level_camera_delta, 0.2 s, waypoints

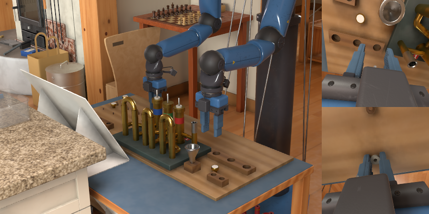R -46 804 2025, 0 100 0, -65 0 76, 19. L 139 698 1541, 0 100 1, -71 -1 71, 41. Base. Camera 829, -1 37 93, 100 3 0

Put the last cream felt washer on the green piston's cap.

R499500500500500500495 L506568440499497501500 B500500500
